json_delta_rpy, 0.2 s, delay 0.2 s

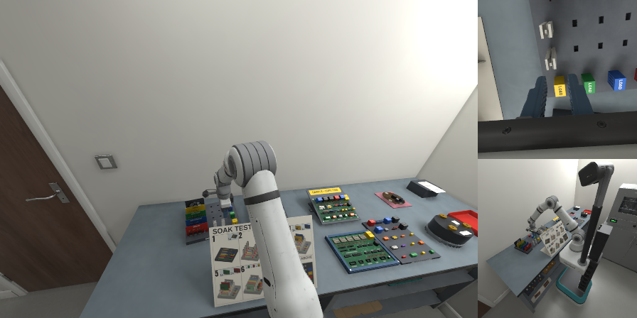R 606 120 135, 0 0 -100, 99 11 0, 26. Base. Camera 13 136 791, 86 -13 -49, -15 -99 0

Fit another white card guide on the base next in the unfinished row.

{"arm": {"position": {"x": -3.7, "y": 12.4, "z": -5.7}, "rotation": {"roll": 0.1, "pitch": -0.1, "yaw": 0.3}}}
